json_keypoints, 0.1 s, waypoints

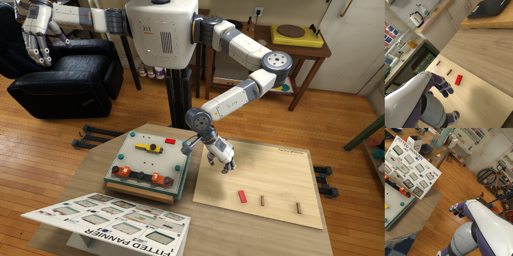R 408 -265 451, 0 0 -100, 100 0 0, 96, tips 15 -12 123, 21 106 124, 4 106 125, -13 107 122, -28 104 102. L 563 345 145, -1 0 -100, -32 -95 0, 37, tips 16 -21 124, 24 -72 126, 6 -73 125, -10 -41 66, -22 -39 60. Base. Camera 889 315 772, -61 -13 -78, -21 98 -1
{"right": {"points": [407.8, -264.9, 571.2, 349.9, -264.9, 451.2, 465.9, -264.9, 451.2], "thumb": [15.0, -12.0, 123.1], "index": [21.1, 105.7, 124.2], "middle": [4.0, 106.3, 125.3], "ring": [-12.5, 106.7, 121.6], "little": [-28.1, 104.4, 102.2]}, "left": {"points": [564.1, 344.8, 264.7, 553.5, 317.9, 144.8, 571.9, 371.5, 144.6], "thumb": [15.6, -20.9, 124.1], "index": [23.6, -72.5, 125.6], "middle": [6.4, -72.6, 125.3], "ring": [-10.1, -40.5, 66.1], "little": [-21.6, -38.9, 59.8]}, "base": [0.0, 0.0, 0.000]}

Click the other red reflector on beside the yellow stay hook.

{"right": {"points": [408.2, -264.2, 570.3, 350.1, -264.2, 450.4, 466.1, -264.2, 450.3]}, "left": {"points": [586.3, 397.2, 254.6, 583.7, 369.7, 134.4, 586.7, 426.5, 134.8], "thumb": [15.7, -20.2, 124.7], "middle": [6.4, -72.7, 125.3], "ring": [-10.1, -40.8, 65.9], "little": [-21.4, -39.0, 59.6]}, "base": [0.0, 0.7, 0.000]}
